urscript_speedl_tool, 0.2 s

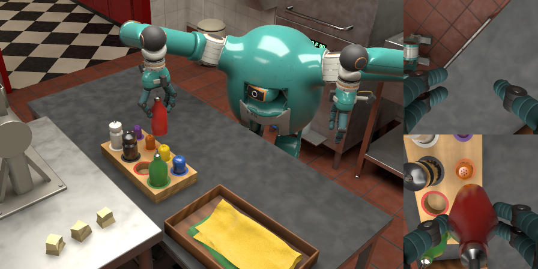R -132 702 1131, 0 100 0, 75 0 66, 44, tips 0 -30 145, 12 31 146, -12 31 146. L 401 718 1042, -1 100 -1, -16 -1 -99, 49, tips 0 34 145, 12 -33 146, -12 -33 146. Base. Camera 902, 0 57 82, 100 0 0

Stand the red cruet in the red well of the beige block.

speedl(in_tool([-0.096, -0.079, 0.001, 0.00, 0.00, 0.00]), a=5) # right
rq_move(197) # right
set_thumb([0.000, 0.000, 0.000]) # right
set_index([0.000, 0.000, 0.000]) # right
set_middle([0.000, 0.000, 0.000]) # right
speedl(in_tool([0.000, 0.000, 0.000, 0.00, 0.00, 0.00]), a=5) # left
rq_move(155) # left
set_thumb([0.000, 0.000, 0.000]) # left
set_index([0.000, 0.000, 0.000]) # left
set_middle([0.000, 0.000, 0.000]) # left
set_base([0.000, 0.000, 0.00])
